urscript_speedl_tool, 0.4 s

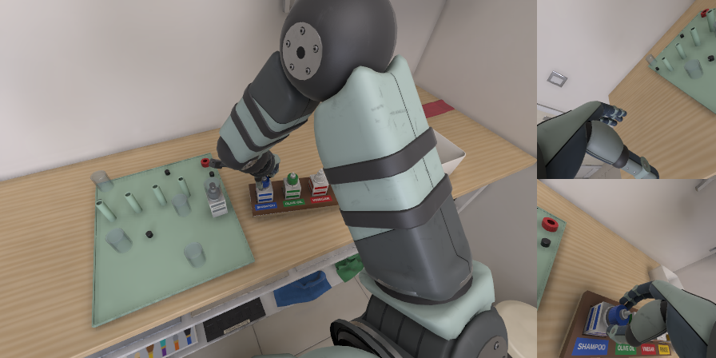R -10 498 436, 1 100 -2, 35 1 94, 35, tips 13 16 105, 20 63 105, 6 63 105, -9 33 55. L -493 394 83, 0 100 0, 54 0 -84, 81, tips 13 10 103, 18 -89 104, 3 -89 105, -11 -90 102. Base. Head -33 48. Camera 598, 0 75 66, 100 0 0

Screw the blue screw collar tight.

speedl(in_tool([-0.001, 0.004, 0.001, 0.01, 0.00, -1.92]), a=5) # right
rq_move(144) # right
set_thumb([0.000, 0.000, 0.000]) # right
set_index([0.000, 0.000, 0.000]) # right
set_middle([0.000, 0.000, 0.000]) # right
set_ring([0.000, 0.000, 0.000]) # right
speedl(in_tool([0.002, -0.001, 0.000, 0.00, 0.00, 0.00]), a=5) # left
rq_move(0) # left
set_thumb([0.000, 0.000, 0.000]) # left
set_index([0.000, 0.000, 0.000]) # left
set_middle([0.000, 0.000, 0.000]) # left
set_ring([0.000, 0.000, 0.000]) # left
set_base([0.000, 0.000, 0.000])
set_head([0.00, 0.00])
